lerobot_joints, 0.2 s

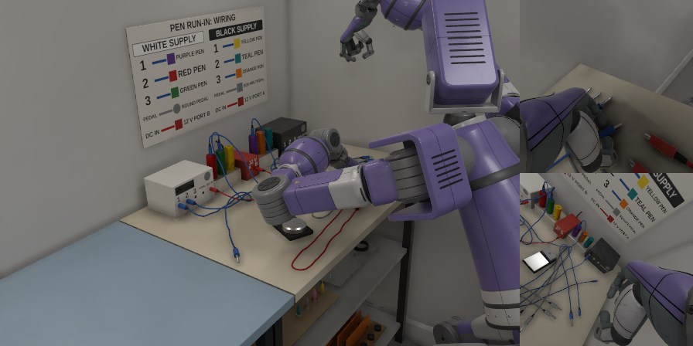R joints 162 18 -92 49 97 -103 7, 598 -147 1158, -22 -27 -94, 90 30 -30, 13, tips 17 27 106, 18 67 107, 6 43 74, -10 40 66. L joints 101 37 -69 111 90 -69 -22, 439 -1 798, -7 0 -100, 0 100 0, 10, tips 17 -29 106, 18 -65 108, 6 -43 74, -10 -40 66. Torso joints 274. Base. Camera -523 930 1456, 78 -48 -40, -54 -84 -5
{"right_j1.pos": 162.3, "right_j2.pos": 18.1, "right_j3.pos": -91.8, "right_j4.pos": 48.6, "right_j5.pos": 97.4, "right_j6.pos": -102.6, "right_j7.pos": 7.2, "right_grip.pos": 13, "right_thumb_x.pos": 17.2, "right_thumb_y.pos": 27.0, "right_thumb_z.pos": 106.4, "right_index_x.pos": 17.7, "right_index_y.pos": 66.5, "right_index_z.pos": 107.5, "right_middle_x.pos": 6.4, "right_middle_y.pos": 43.3, "right_middle_z.pos": 73.9, "right_ring_x.pos": -9.7, "right_ring_y.pos": 40.4, "right_ring_z.pos": 66.2, "left_j1.pos": 100.7, "left_j2.pos": 36.6, "left_j3.pos": -68.5, "left_j4.pos": 110.7, "left_j5.pos": 90.1, "left_j6.pos": -69.0, "left_j7.pos": -21.7, "left_grip.pos": 11, "left_thumb_x.pos": 17.4, "left_thumb_y.pos": -28.6, "left_thumb_z.pos": 106.2, "left_index_x.pos": 17.8, "left_index_y.pos": -64.9, "left_index_z.pos": 108.1, "left_middle_x.pos": 6.1, "left_middle_y.pos": -43.4, "left_middle_z.pos": 74.0, "left_ring_x.pos": -9.9, "left_ring_y.pos": -40.3, "left_ring_z.pos": 65.9, "t1.pos": 274.4, "forward.pos": 0.0, "left.pos": 0.0, "turn_left.pos": 0.0}

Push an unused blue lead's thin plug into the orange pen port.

{"right_j1.pos": 162.3, "right_j2.pos": 18.1, "right_j3.pos": -91.8, "right_j4.pos": 48.6, "right_j5.pos": 97.4, "right_j6.pos": -102.6, "right_j7.pos": 7.1, "right_grip.pos": 14, "right_thumb_x.pos": 17.3, "right_thumb_y.pos": 27.1, "right_thumb_z.pos": 106.4, "right_index_x.pos": 17.6, "right_index_y.pos": 66.5, "right_index_z.pos": 107.4, "right_middle_x.pos": 6.5, "right_middle_y.pos": 43.4, "right_middle_z.pos": 74.0, "right_ring_x.pos": -9.7, "right_ring_y.pos": 40.4, "right_ring_z.pos": 66.3, "left_j1.pos": 100.4, "left_j2.pos": 36.6, "left_j3.pos": -68.7, "left_j4.pos": 110.6, "left_j5.pos": 89.8, "left_j6.pos": -68.8, "left_j7.pos": -21.9, "left_grip.pos": 11, "left_thumb_x.pos": 17.5, "left_thumb_y.pos": -28.4, "left_thumb_z.pos": 106.2, "left_index_x.pos": 17.7, "left_index_y.pos": -65.0, "left_index_z.pos": 108.1, "left_middle_x.pos": 6.1, "left_middle_y.pos": -43.5, "left_middle_z.pos": 73.6, "left_ring_x.pos": -9.9, "left_ring_y.pos": -40.3, "left_ring_z.pos": 65.3, "t1.pos": 274.3, "forward.pos": 0.0, "left.pos": 0.1, "turn_left.pos": 0.0}
